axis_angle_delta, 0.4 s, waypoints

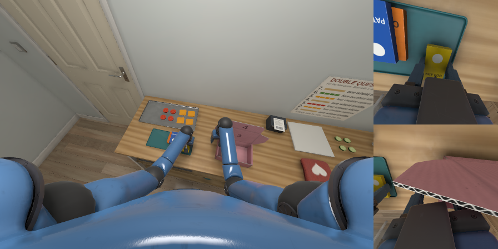R 478 -212 110, 0 0 -100, 0 -100 0, 63. L 475 -2 29, 0 -1 -100, -24 -97 1, 49. Base. Head 0 57. Camera 101 0 909, 54 0 -84, 0 -100 0

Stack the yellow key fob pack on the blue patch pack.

right position: 0.0 0.0 0.0
left position: 1.4 2.0 3.3; rotation: 0.16 0.99 0.04 0.1; gripper: 4.3
base: 0.0 0.0 0.0
